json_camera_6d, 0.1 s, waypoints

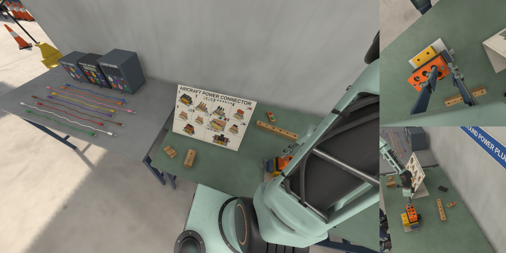R 446 137 561, 2 59 81, -78 -49 38, 34. Base. Camera 698, 0 -59 -81
{"arm": {"position": [0.446, 0.137, 0.561], "rotation": [-0.623, 0.640, -0.449, -0.782, -0.494, 0.380], "gripper": 0.034}, "base": [0.000, 0.000, 0.000]}

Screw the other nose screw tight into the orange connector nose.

{"arm": {"position": [0.447, 0.138, 0.560], "rotation": [-0.213, 0.794, -0.570, -0.977, -0.161, 0.141], "gripper": 0.032}, "base": [0.000, 0.000, 0.000]}
